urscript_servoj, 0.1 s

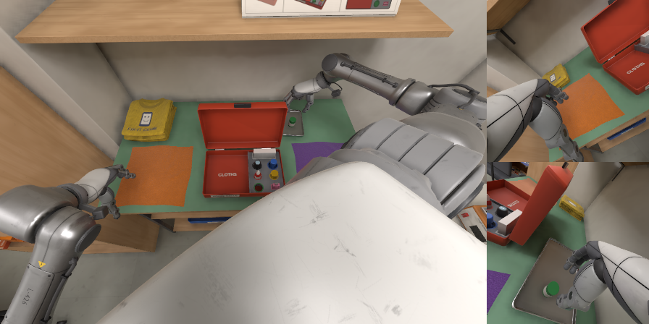R joints -15 71 6 95 99 -56 -50, 432 -628 110, 0 -1 -100, 79 61 -1, 53, tips 13 17 135, 25 85 136, 7 85 136, -11 44 71. L joints 21 33 -41 138 26 -91 31, 478 98 191, 0 0 -100, -81 59 0, 104, tips 9 10 133, 25 -112 135, 6 -113 135, -11 -113 131. Torso joints 890. Base. Head -40 60. Camera 105 -46 712, 39 -32 -86, -64 -77 0
servoj([-0.2682, 1.2408, 0.1113, 1.6503, 1.7229, -0.9792, -0.8762]) # right
rq_move(126) # right
set_thumb([0.013, 0.017, 0.135]) # right
set_index([0.025, 0.085, 0.136]) # right
set_middle([0.007, 0.085, 0.136]) # right
set_ring([-0.011, 0.044, 0.071]) # right
servoj([0.3748, 0.5790, -0.7163, 2.4172, 0.4583, -1.5796, 0.5434]) # left
rq_move(0) # left
set_thumb([0.009, 0.010, 0.133]) # left
set_index([0.025, -0.112, 0.135]) # left
set_middle([0.006, -0.113, 0.135]) # left
set_ring([-0.011, -0.113, 0.131]) # left
set_torso([0.890])
set_base([0.000, 0.000, 0.0000])
set_head([-0.6947, 1.0398])

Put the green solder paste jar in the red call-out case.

servoj([-0.2025, 1.2069, 0.0699, 1.5782, 1.7498, -1.0343, -0.9875]) # right
rq_move(125) # right
set_thumb([0.013, 0.016, 0.135]) # right
set_middle([0.007, 0.086, 0.136]) # right
set_base([0.000, 0.000, 0.0002])
